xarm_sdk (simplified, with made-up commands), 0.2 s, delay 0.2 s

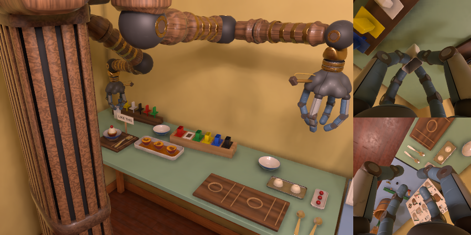R 554 -546 471, 0 0 -100, 100 9 0, 55, tips 0 -37 179, 27 0 179, 0 37 179, -27 0 179. L 472 713 119, 0 0 -100, 42 -91 0, 40, tips 0 29 179, 20 0 178, 0 -30 179, -20 0 178. Base. Camera -351 -918 898, 57 70 -43, 78 -63 1
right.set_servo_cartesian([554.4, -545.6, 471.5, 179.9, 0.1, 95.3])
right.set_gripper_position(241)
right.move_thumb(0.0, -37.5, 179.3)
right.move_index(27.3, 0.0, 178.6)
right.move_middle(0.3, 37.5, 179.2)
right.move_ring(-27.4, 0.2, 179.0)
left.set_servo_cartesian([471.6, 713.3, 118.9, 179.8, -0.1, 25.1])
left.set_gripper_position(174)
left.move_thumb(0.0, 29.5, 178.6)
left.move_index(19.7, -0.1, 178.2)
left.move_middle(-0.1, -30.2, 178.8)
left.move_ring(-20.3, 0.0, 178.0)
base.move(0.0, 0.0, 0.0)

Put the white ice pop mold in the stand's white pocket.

right.set_servo_cartesian([554.4, -546.4, 471.1, 179.9, 0.0, 95.3])
right.set_gripper_position(240)
right.move_index(26.5, -0.2, 178.6)
right.move_middle(0.3, 37.4, 179.2)
right.move_ring(-27.6, 0.2, 179.1)
left.set_servo_cartesian([491.8, 662.8, 193.0, 179.8, 0.1, 16.0])
left.set_gripper_position(109)
left.move_thumb(0.0, 17.2, 173.5)
left.move_index(3.2, 0.1, 168.9)
left.move_middle(0.0, -11.3, 169.9)
left.move_ring(-4.3, 0.1, 169.0)
base.move(0.0, 0.1, 0.0)
